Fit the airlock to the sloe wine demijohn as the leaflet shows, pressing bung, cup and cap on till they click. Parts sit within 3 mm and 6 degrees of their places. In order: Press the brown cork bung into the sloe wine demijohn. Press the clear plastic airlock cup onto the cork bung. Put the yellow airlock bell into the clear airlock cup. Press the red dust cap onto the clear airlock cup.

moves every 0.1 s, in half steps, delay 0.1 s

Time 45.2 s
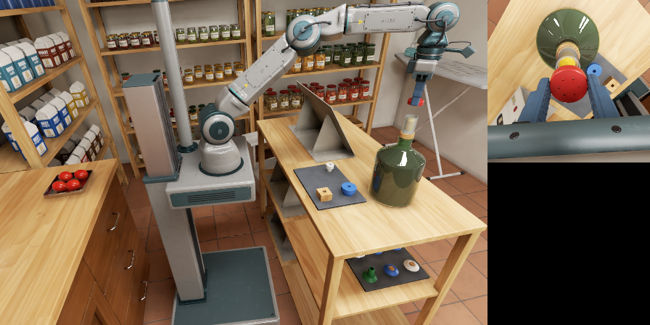C532 R629582454500600501443500418042e544532475

R499538498
R499528498
R500528500
R498526501
R498524501499500503500
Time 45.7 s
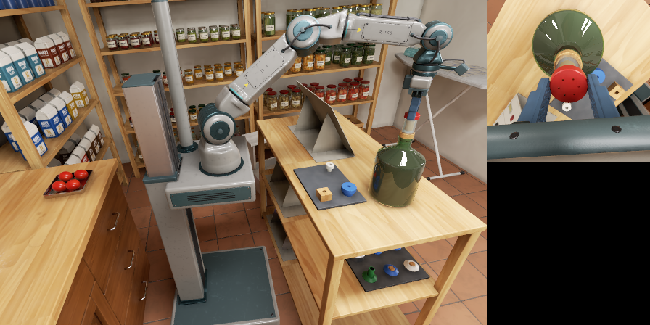C532 R629592454500600500442500418042e544532477

R498520501
R500520500
hold
hold
R500514500501500502500
R500510500501500502528
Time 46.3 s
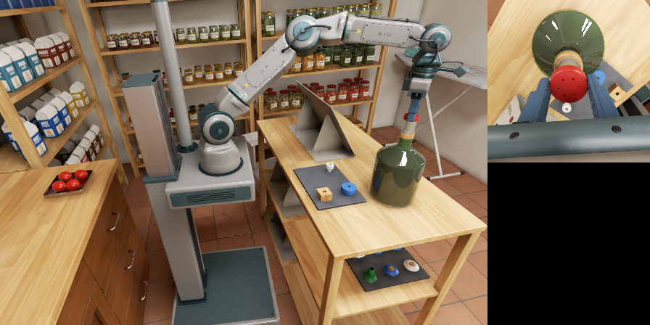C532 R629593454500600500442500418042e545533477

R500508500
hold
hold
hold
hold
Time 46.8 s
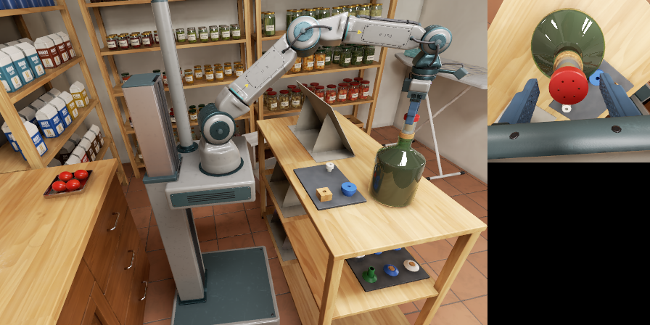C532 R629594454500600500442500418070e545533477

R500478500
R497454499
R488430491
R474424481e480474494
R451436462e462458495
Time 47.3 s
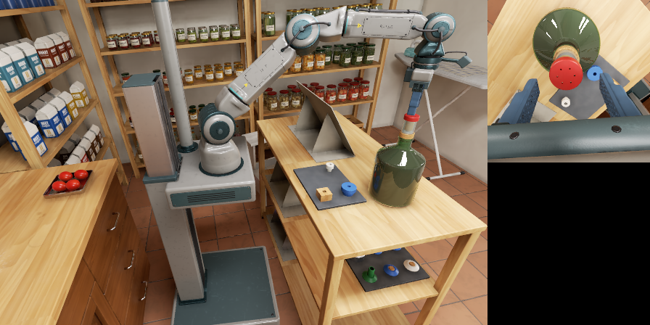C532 R628586453500600500442500418070e544531476

R430460447
R421478440
R428484443
R443490457
R461494470
